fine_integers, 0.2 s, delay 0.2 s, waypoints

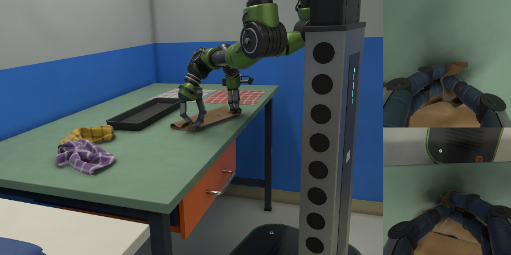R 289 -80 830, -10 1 -99, -29 96 4, 0, tips 0 -3 144, 12 11 145, -12 8 147. L 327 171 829, -10 1 -100, 55 84 -4, 0, tips 0 4 145, 12 -9 147, -12 -10 146. Base. Camera -454 1241 1204, 57 -77 -28, -81 -58 -5
28924,-8003,83008,4518,-30091,-400,0,0,-293,14436,1151,1149,14532,-1152,812,14717,32722,17059,82929,-8723,-29174,256,0,0,356,14511,1151,-858,14738,-1152,-1030,14589,0,0,0

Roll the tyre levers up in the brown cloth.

29999,-8190,84246,4388,-29236,-710,0,0,984,13732,1152,211,14155,-1151,-635,14121,33734,16840,84181,-8395,-28125,436,0,0,-1116,13689,1152,629,14057,-1151,30,14091,12,-10,1
